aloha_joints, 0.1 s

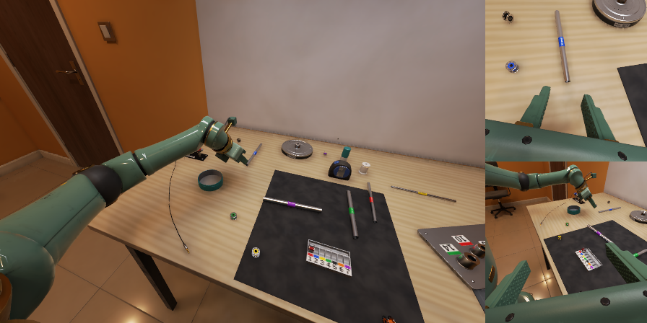R joints 16 42 22 142 -101 94 -66, 372 -188 216, 27 90 -35, 96 -21 19, 110. L joints 72 46 -54 82 -145 72 -6, 707 322 62, 62 -11 -77, -25 -97 -6, 46. Torso joints 224. Base. Camera 195 40 471, 72 37 -59, 46 -89 0
[1.250, 0.808, -0.935, 1.426, -2.526, 1.250, -0.111, 0.42, 0.273, 0.725, 0.387, 2.476, -1.768, 1.649, -1.144, 1.00, 0.224, 0.000, 0.000, 0.000]

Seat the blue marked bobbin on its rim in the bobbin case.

[1.194, 0.806, -0.867, 1.369, -2.596, 1.110, 0.012, 0.42, 0.273, 0.725, 0.387, 2.475, -1.767, 1.649, -1.145, 1.00, 0.224, 0.000, 0.000, 0.000]
